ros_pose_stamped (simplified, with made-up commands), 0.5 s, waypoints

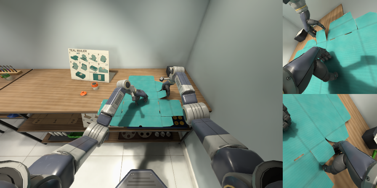R 683 -211 33, -32 -11 -94, 89 29 -34, 54, tips 15 16 125, 20 86 125, 4 84 125, -12 85 122, -27 87 109. L 603 0 17, 0 0 -100, -43 90 0, 57, tips 19 -10 124, 21 -81 125, 5 -82 125, -12 -85 122, -27 -87 109. Base. Head 0 45. Camera 112 -1 596, 71 0 -70, 0 -100 0
right_pose: {position: {x: 0.6832, y: -0.2110, z: 0.0332}, orientation: {x: -0.577, y: -0.798, z: 0.140, w: 0.102}}
right_gripper: {position: 0.0536}
right_thumb: {thumb_x: 0.0153, thumb_y: 0.0162, thumb_z: 0.1245}
right_index: {index_x: 0.0203, index_y: 0.0855, index_z: 0.1251}
right_middle: {middle_x: 0.0040, middle_y: 0.0839, middle_z: 0.1248}
right_ring: {ring_x: -0.0124, ring_y: 0.0847, ring_z: 0.1216}
right_little: {little_x: -0.0275, little_y: 0.0866, little_z: 0.1094}
left_pose: {position: {x: 0.6031, y: 0.0001, z: 0.0168}, orientation: {x: -0.221, y: 0.975, z: -0.001, w: 0.001}}
left_gripper: {position: 0.0567}
left_thumb: {thumb_x: 0.0188, thumb_y: -0.0100, thumb_z: 0.1240}
left_index: {index_x: 0.0214, index_y: -0.0811, index_z: 0.1248}
left_middle: {middle_x: 0.0046, middle_y: -0.0822, middle_z: 0.1245}
left_ring: {ring_x: -0.0124, ring_y: -0.0847, ring_z: 0.1216}
left_little: {little_x: -0.0272, little_y: -0.0868, little_z: 0.1090}
base: {forward: 0.0000, left: 0.0000, turn_left: 0.000}
head: {pan: 0.000, tilt: 0.779}

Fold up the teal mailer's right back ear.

right_pose: {position: {x: 0.6641, y: -0.1955, z: 0.0740}, orientation: {x: -0.585, y: -0.803, z: 0.092, w: 0.072}}
right_gripper: {position: 0.0595}
right_thumb: {thumb_x: 0.0149, thumb_y: 0.0091, thumb_z: 0.1247}
right_index: {index_x: 0.0216, index_y: 0.0822, index_z: 0.1261}
right_middle: {middle_x: 0.0040, middle_y: 0.0848, middle_z: 0.1249}
right_ring: {ring_x: -0.0124, ring_y: 0.0840, ring_z: 0.1216}
left_pose: {position: {x: 0.6024, y: 0.0034, z: 0.0014}, orientation: {x: -0.223, y: 0.975, z: 0.001, w: -0.001}}
left_gripper: {position: 0.0580}
left_thumb: {thumb_x: 0.0148, thumb_y: -0.0110, thumb_z: 0.1242}
left_index: {index_x: 0.0214, index_y: -0.0831, index_z: 0.1258}
left_middle: {middle_x: 0.0036, middle_y: -0.0842, middle_z: 0.1255}
left_ring: {ring_x: -0.0125, ring_y: -0.0847, ring_z: 0.1216}
left_little: {little_x: -0.0275, little_y: -0.0871, little_z: 0.1087}
base: {forward: 0.0001, left: 0.0000, turn_left: 0.000}
